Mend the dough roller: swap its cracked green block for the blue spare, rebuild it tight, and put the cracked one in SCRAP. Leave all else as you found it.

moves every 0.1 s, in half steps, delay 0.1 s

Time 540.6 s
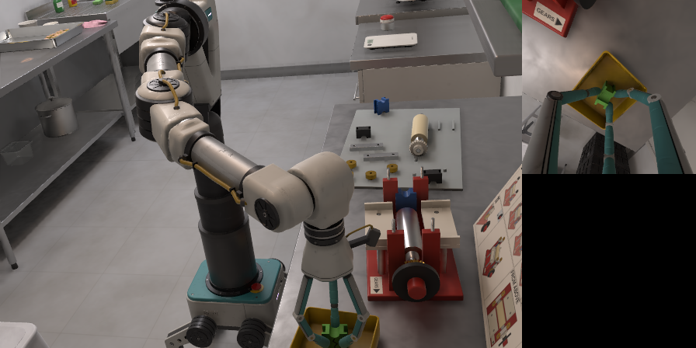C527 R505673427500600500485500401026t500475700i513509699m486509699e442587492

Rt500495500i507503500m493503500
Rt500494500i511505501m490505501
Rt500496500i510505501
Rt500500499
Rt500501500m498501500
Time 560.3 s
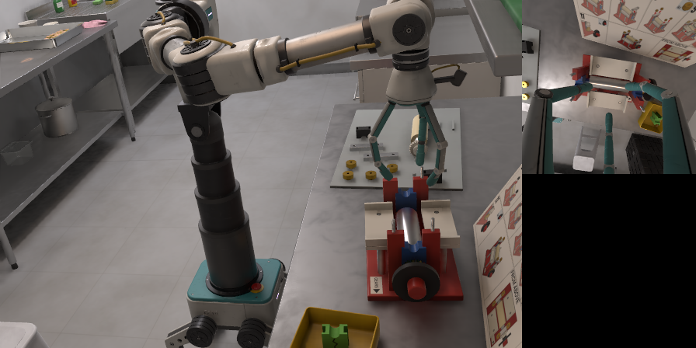C527 R551630486501600501447501415073t500457699i537521700m463521699e463574497

R533508645502536501500
R533510645502536501500
R533512642502536501500
R533514642500534500500
R533514642500534500500
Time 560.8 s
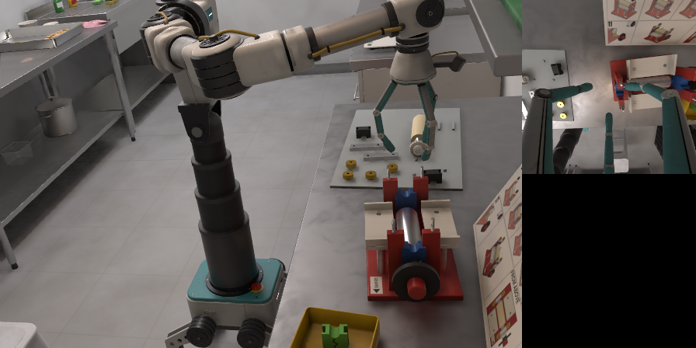C527 R559633518500600501425501433073t500457699i537521700m463522699e473574501

R533518642500534500500
R533520642501534498500
R533522642501534498500e566504542
R533520642500534500500
R533522642502534501500
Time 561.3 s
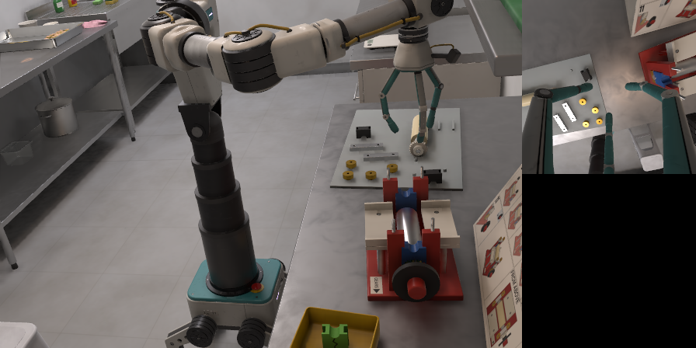C527 R566637545501600500413501452073t500457699i537521700m463522699e483575507

R533524642500534500500
R532528639500534500500
R532528639500534500500
R532530639500534500500
R532532639501536498500
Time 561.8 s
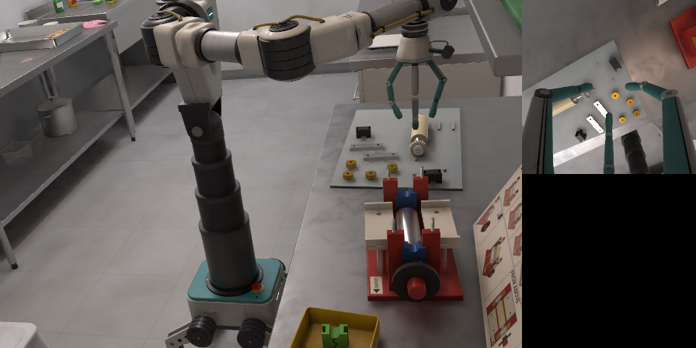C527 R574644577500600500403500477073t500457699i537521700m463522699e503577524

R531534638501536498500
R531538638500536500500
R530542635500538500500
R531546634500538500500
R529552625501540498500
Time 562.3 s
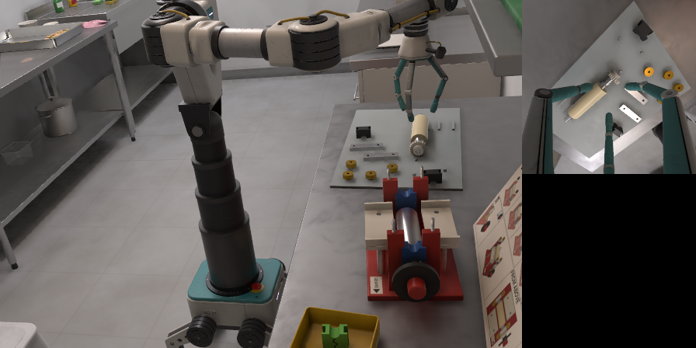C527 R581651602500600500400500501073t500457699i537521700m463522699e514580540

R524556612501538498500
R518554582499534497500
R509546552498526499500
R503530524498518499500
hold
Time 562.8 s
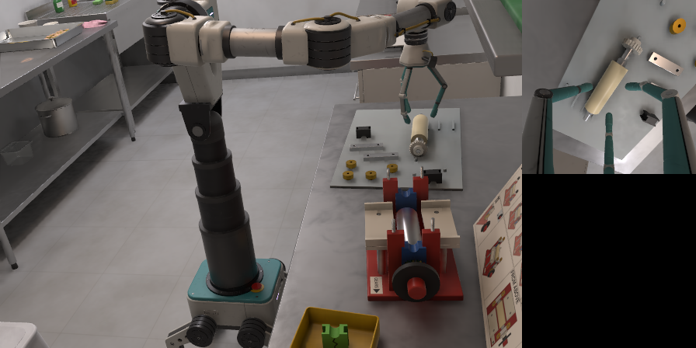C527 R585663621500600499404500526073t500457699i537521700m463522699e522587559

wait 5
R499498502
hold
hold
R498516499
R497534498
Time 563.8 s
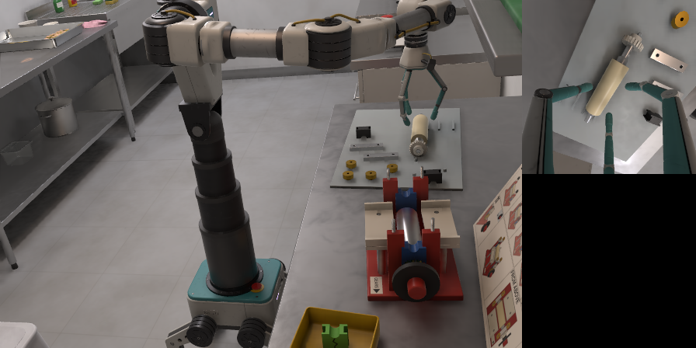C527 R585664621500600500404500528073t500457699i537521700m463522699e522587559

R496554495
R497560498
R497554501
R497542501500498500500t500503500i498499500m502499500
R499524502t500505500i496497500m504498500
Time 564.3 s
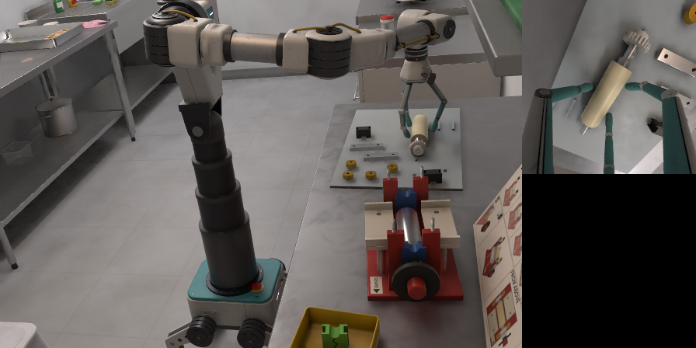C527 R585674620500600500404500528073t500457699i537521700m463522699e521592559

hold
Rt500505500i496497500m504498500
Rt500505500i495498500m504498500
Ri495498500m504498500
Rt500504500i495498500m504497500
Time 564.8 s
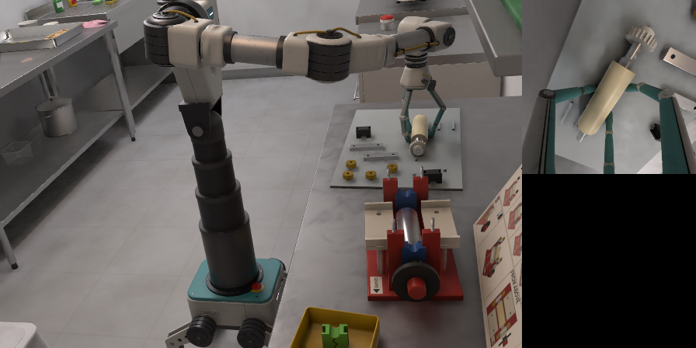C527 R585677620500600500404500527058t500465699i531518700m469518699e521594559

R496498502t500504500i496497500m504497500
Rt500504500i496497500m504497500
R495496504t500499500i496497500m504498500
R495496504i495497500m504498500
R495496504i495497500m504498500
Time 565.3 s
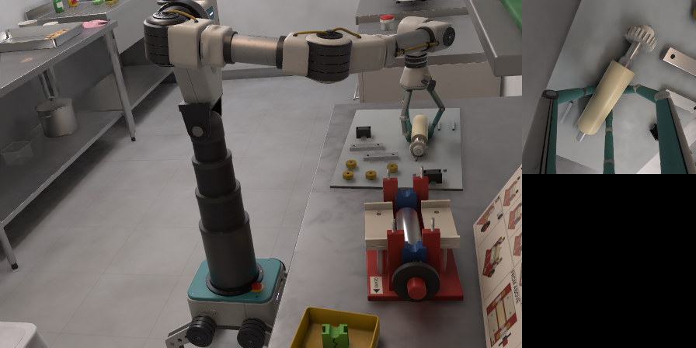C527 R585677620500600500404500527049t500467700i525515700m474515699e521594559

Ri495497500m504497500
R496496502i495496500m504497500
Ri495496499m504497500
R495496504t500501500i494496499m504497500
Rt500501500i494496499m505497500
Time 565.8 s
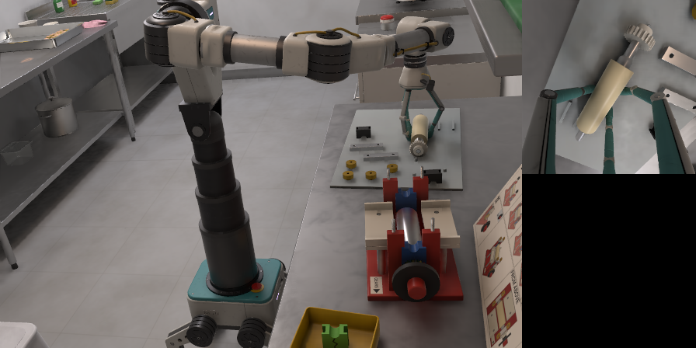C527 R584677620500600500404500527043t500464700i520512700m479513700e521594559

Rt500501500m505497500
R496496502i495496500m505497500
R496494502i495496499m505496499
Rt500501499i495495499m506496499
R496494502i494495499m506496499
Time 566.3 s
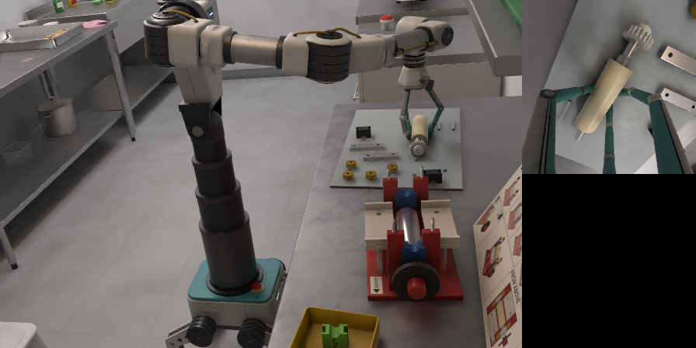C527 R584677621500600500404500527037t500462700i515510700m484510700e521594558

Rt500501499m505496499
Rt500501500i494495499m505496499
Rt500501500i494495499m505496500
R498496503t500501500i494495499
Rt500501500i494495499m505496500
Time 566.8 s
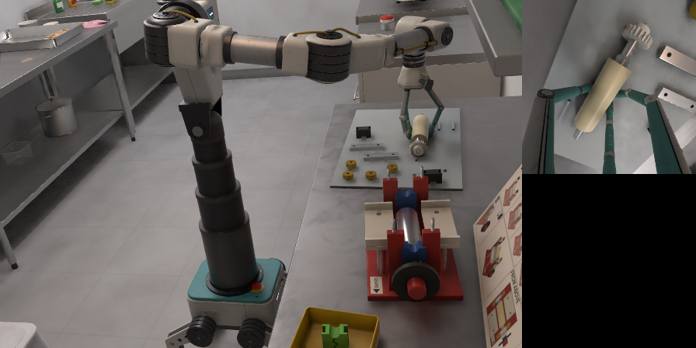C527 R583677621500600500404500527031t500459700i510507701m490507701e521594558

Ri493495499m506495499
Rt500501500i493495499m507495499
Rt500506499i492494496m508494496
Rt500515497i484488491m517489491
Rt500524494i475483485m525483485
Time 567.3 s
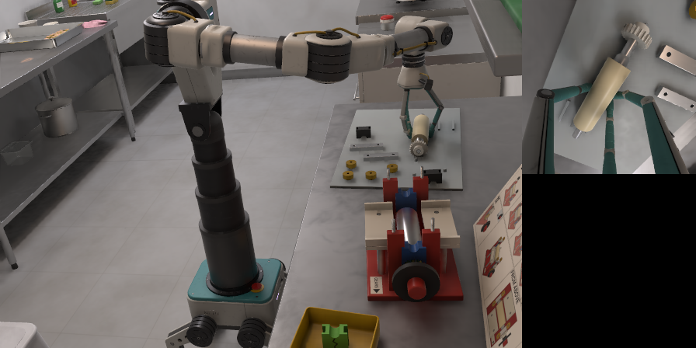C527 R583677621500600500404500527025t500458700i505505700m494505700e521594558

Rt500525494i474482485m526483485
hold
hold
R497472501
R496450495
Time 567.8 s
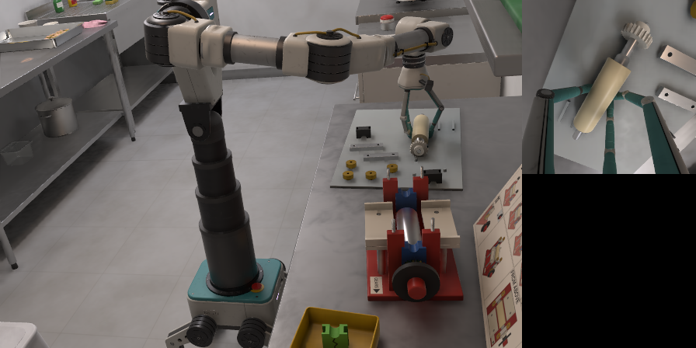C527 R583677621499600500404500527022t500461699i504505699m496505699e521594558

R492420476
R483398453501498498500
R474392423
R469398402500496500500
R464412387
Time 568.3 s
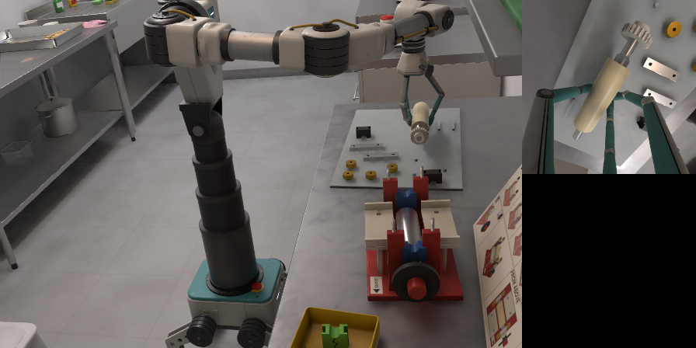C527 R581661612500600500404500526022t500461699i504505699m496505699e517585546

R465422383500496500500
R463428379e441464405
R462432376498496499500e436466409
R461438375e432472414
R461442375498496499500e429476419
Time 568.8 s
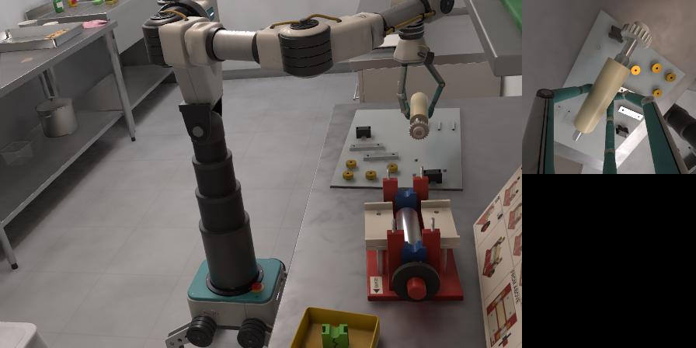C527 R575648589500600501403500524022t500461699i504505699m496505699e507579530

R460446372e429478426
R461448371
R461450371500496500500
R459454370
R459456370
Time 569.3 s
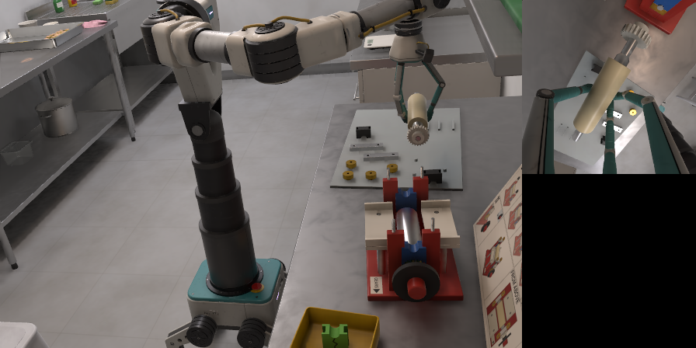C527 R567638561500600501402500522022t500461699i504505699m496505699e492574513

R459460370497498501500
R459462370497496501500
R461464368
R459466367498496499500
R459470367
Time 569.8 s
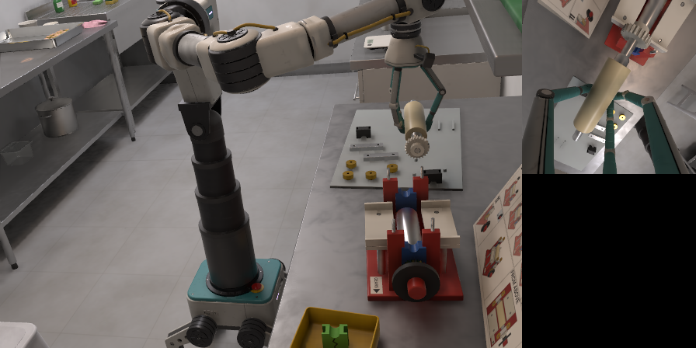C527 R558631530499600501402499519022t500461699i504505699m496505699e473573502

R457474366498496499500
R457478366
R459486367498496499500
R459494367
R461508375498496499500
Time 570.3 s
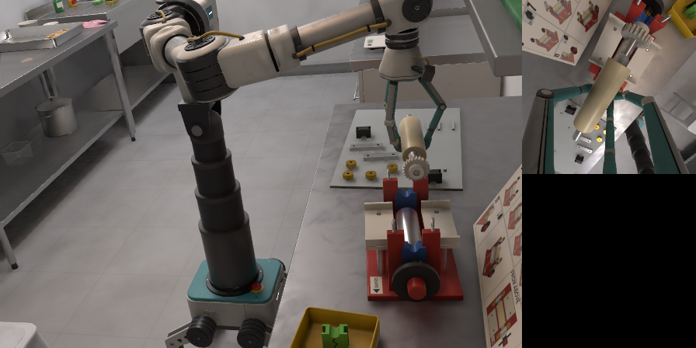C527 R551628503500600501401499517022t500461699i504505699m496505699e463573497

R463524389
R474540423498496499500
R484550456
R493550486e491514496
R497542498e494514498
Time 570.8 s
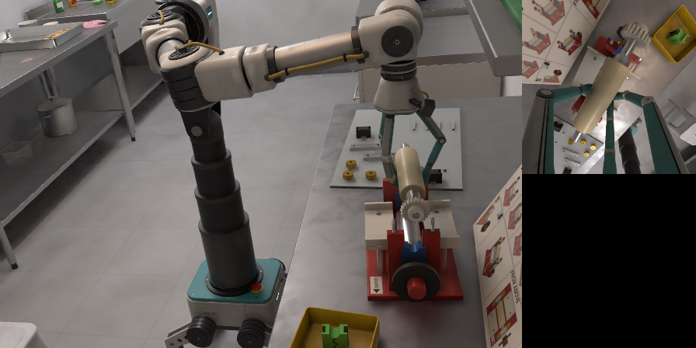C527 R544636481499600501401499515022t500461699i504505699m496505699e456576495

R498524503e498508499
Re500504500
hold
hold
hold
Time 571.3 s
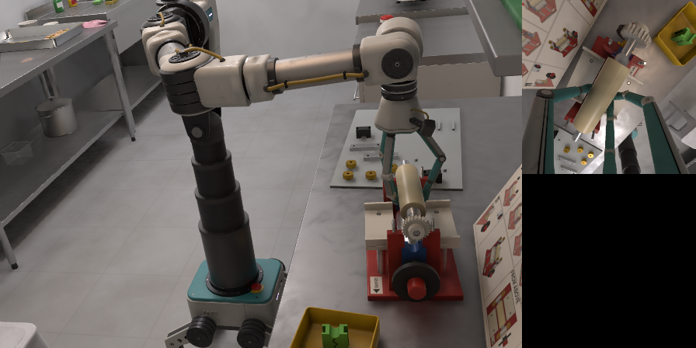C527 R544642481499600500401499515022t500461699i504505699m496505699e456576495

hold
hold
R497490505
R498488506
hold
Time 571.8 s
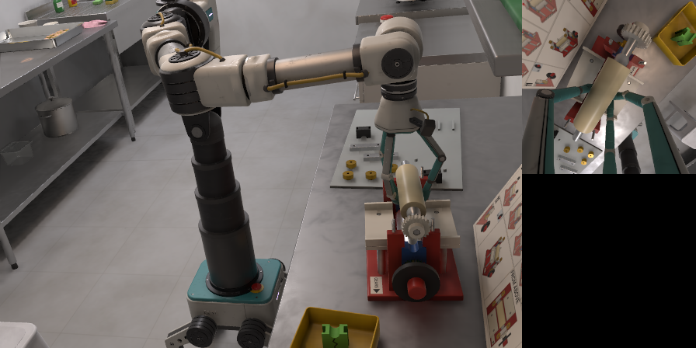C527 R544642481500600500401500515022t500461699i504505699m496505699e456576495

R498488506
hold
hold
R496498507497500498500
R496506507494502498500
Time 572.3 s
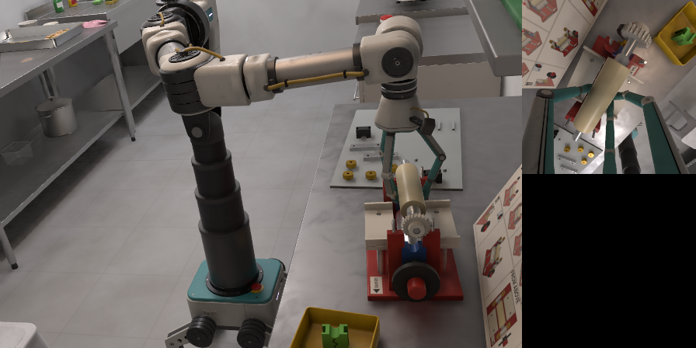C527 R544642481500600500401500515022t500461699i504505699m496505699e456576495

R494512508
R496514507496502499500
R497514505
R498514503
R498506503
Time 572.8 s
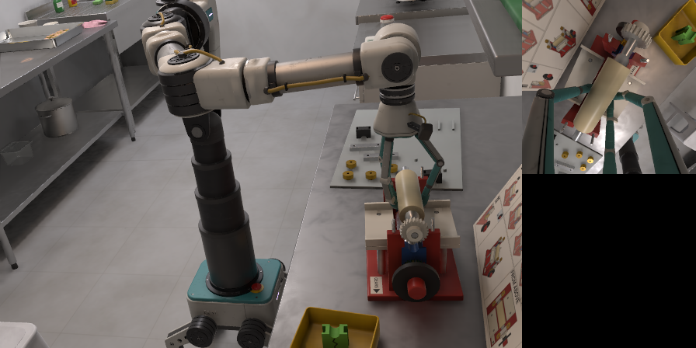C527 R544646482499600497401500515022t500461699i504505699m496505699e455577494

hold
hold
hold
R497504505
R498518506
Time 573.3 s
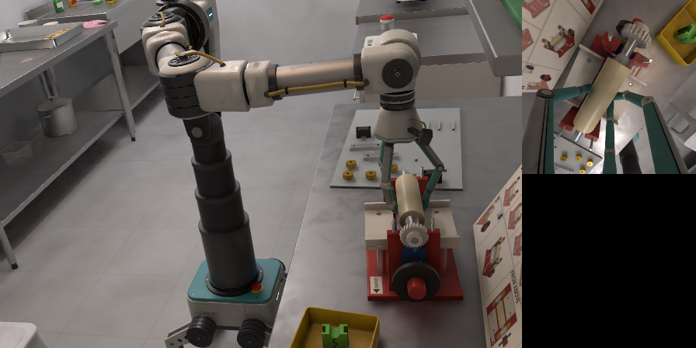C527 R544648482500600497401500516022t500461699i504505699m496505699e455578494

R498528506
R498528506
R498522506
R497514505
R498506503
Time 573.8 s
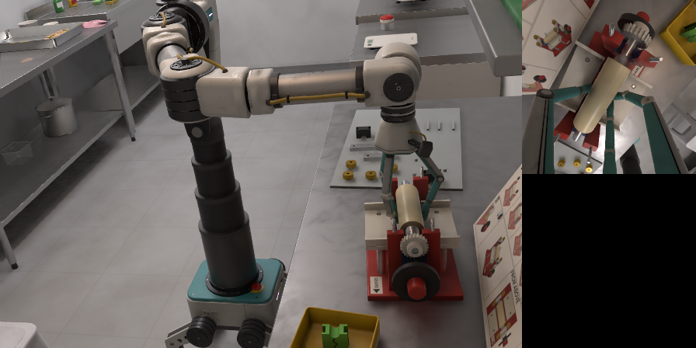C527 R544654482499600497401500516022t500461699i504505699m496505699e455580494

R498498503
hold
hold
R498496503500498500500t500523495i475483486m524483486
Rt500517497i488490492m512491492
R498494503t500505499i513505499m487505499
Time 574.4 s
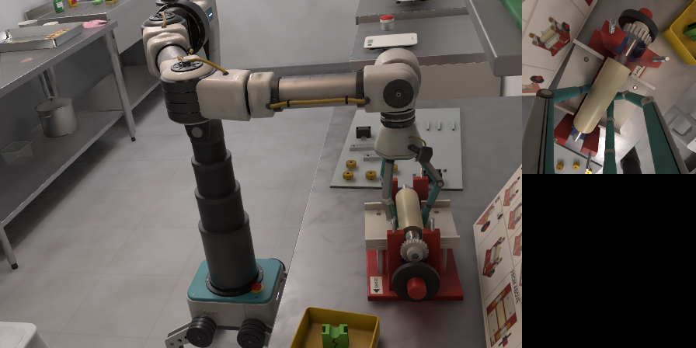C527 R544656482499600497401500515022t500461699i504505699m496505699e455581494

R499494504498500499500t500497500i531515500m469515500
R499492504t500496501i535516501m466516502
R499494504t500495501i525512500m476512501
Rt500498500i508504500m493504500
R502498501i500500501
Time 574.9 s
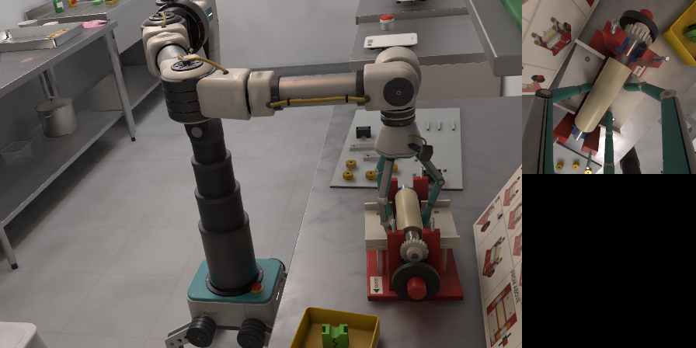C527 R544655482500600497401500515074t500457700i538522699m463522700e455581494

R502496501t500501500i498499500m502499500
hold
R501494503i499500500
R501496503
R502496504
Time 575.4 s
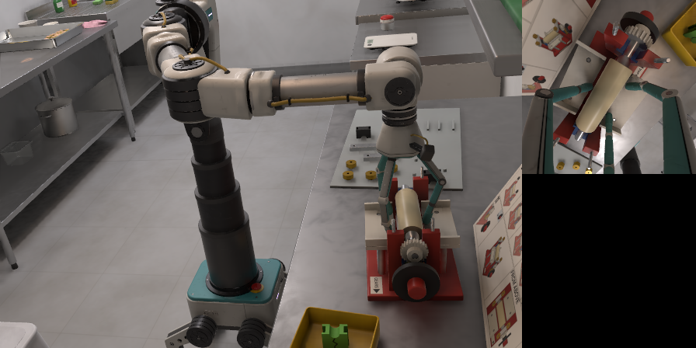C527 R545655482500600497401500515074t500457700i537522700m463522700e456581495

R503496502
hold
R502494501
hold
R499492502
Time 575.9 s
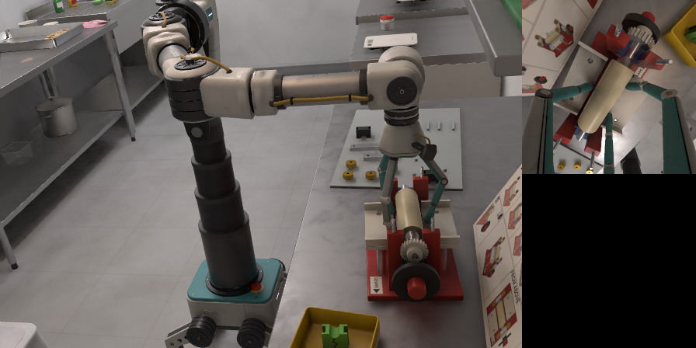C527 R546655482500600497401500515073t500457700i537522700m463522700e457581495

R498478503
R498458503
R498438503
R498424503
R498418503
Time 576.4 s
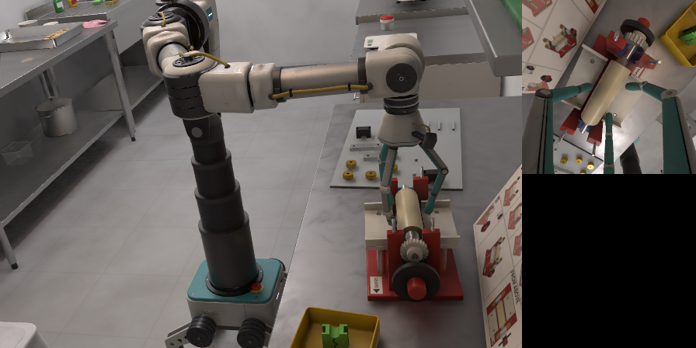C527 R546647482500600497401500515073t500457700i537522700m463522700e457578495

R498418506t500503500i497498500m502499500
R497426515500492500500t500509500i493496500m507496500
R499438531502482501500t500512500i490494500m510494500
R501454563501470503500t500506499i493496499m507496499e504484501
R501468597501462503500t500501500i499499500m501499500e507490500
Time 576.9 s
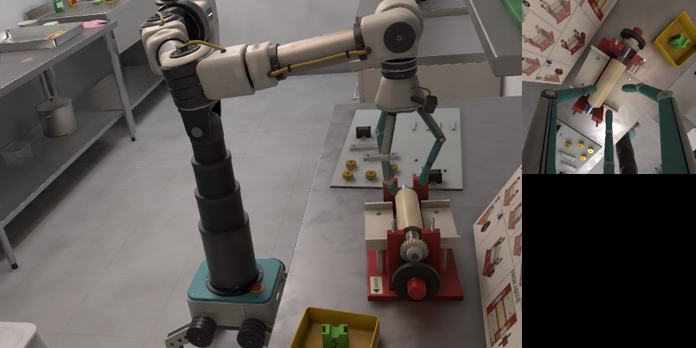C527 R546633486500600497400500507052t500468699i528516700m472516699e458574495

R502482624499458502500t500501500i499499500m501500500e509494501
R500494637502458501500t500510498i489493497m511494497e513502502
R499504641502460501500t500502500i498499500m502499500e518502505
R501510643502462501500t500505499i494497499m506496499
R501512643502462501500t500496501i505503502m496502502
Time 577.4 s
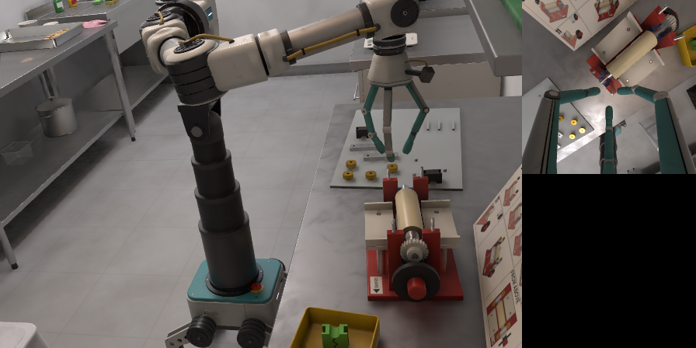C527 R546631510500600497402499480041t500472699i523513698m477514698e460573496

R501514643502464501500i503502501
R501516643502464501500
R501520643502466501500m498501500
R501522643502466501500e552504523
R502524641502466501500
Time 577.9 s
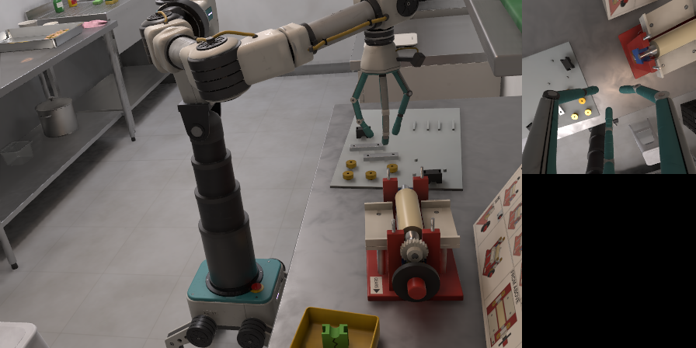C527 R547635540500600497411499455047t500470699i526515700m474515700e469574499

R502524641502466501500
R502526641503466499500
R501528640503466499500
R501528640503466499500
R501530640502466501500
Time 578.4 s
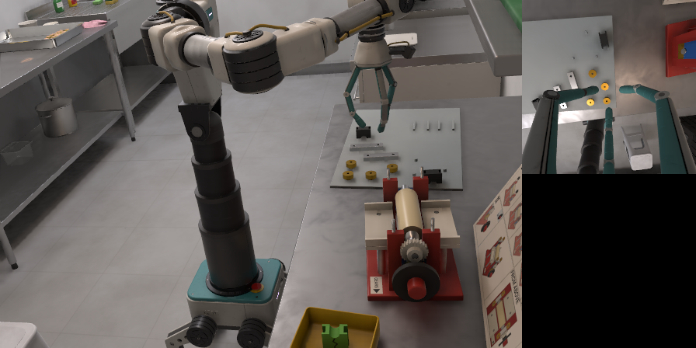C527 R548641569500600498425499434048t500470699i526515700m474515699e484575507

R501534640502466501500
R500536637502466501500e576514570
R500538637503464499500
R500538637503464499500
R501540635503464499500
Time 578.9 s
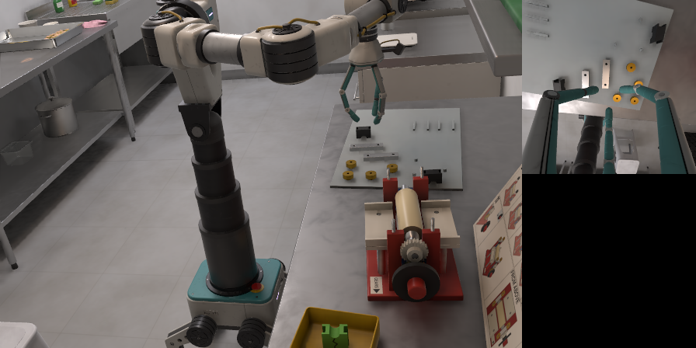C527 R549650600500600499446499416048t500470699i526515700m474515699e504579525

R501546635503464499500
R502550631501462498500
R500556623500460500500
R500556608501462498500
R498554578501466498500
